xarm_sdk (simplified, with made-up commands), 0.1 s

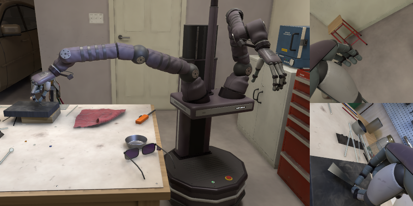R 60 -1027 860, -16 -31 -94, 47 -86 20, 0, tips 15 32 139, 15 49 140, 7 37 65, -9 37 58, -23 36 51. L 555 -102 993, 0 0 -100, -100 0 0, 114, tips 15 24 137, 21 -109 141, 4 -109 141, -13 -110 136, -28 -111 118. Camera 1421 -958 1276, -88 35 -32, 37 93 2
right.set_servo_cartesian([60.4, -1027.1, 860.2, 167.7, 16.3, 25.1])
right.set_gripper_position(0)
right.move_thumb(14.8, 31.6, 139.5)
right.move_index(15.1, 49.4, 140.2)
right.move_middle(7.2, 37.2, 65.4)
right.move_ring(-8.9, 36.5, 57.5)
right.move_little(-23.3, 35.6, 51.5)
left.set_servo_cartesian([554.8, -101.9, 993.3, 180.0, 0.1, -90.0])
left.set_gripper_position(850)
left.move_thumb(15.0, 24.4, 137.4)
left.move_index(21.0, -109.2, 140.6)
left.move_middle(4.0, -109.3, 140.5)
left.move_ring(-12.5, -110.0, 135.9)
left.move_little(-28.1, -111.1, 118.1)

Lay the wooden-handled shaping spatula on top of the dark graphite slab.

right.set_servo_cartesian([59.6, -1027.1, 854.8, 168.2, 16.0, 25.2])
right.move_thumb(16.0, 44.5, 135.7)
right.move_index(17.2, 36.7, 134.7)
right.move_middle(7.1, 36.7, 66.2)
right.move_ring(-8.9, 36.6, 57.5)
right.move_little(-23.4, 35.6, 51.4)
left.set_servo_cartesian([554.7, -101.9, 993.4, 180.0, 0.0, -90.0])
